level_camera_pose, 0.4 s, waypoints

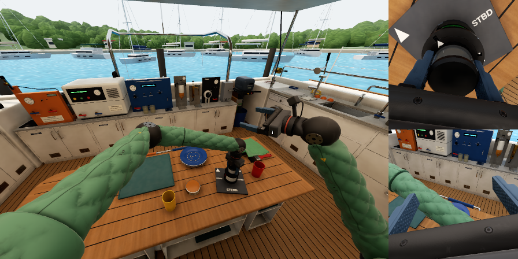R 234 244 476, -63 16 76, 72 -25 65, 110. L 252 695 585, -1 100 -1, 59 0 -81, 57. Camera 812, 0 54 84, 100 0 0
R558561369437516576572475565110 L563674396499600499559500419057

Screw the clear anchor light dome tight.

R559561369437516576572474565110 L563674396499600499558500418085
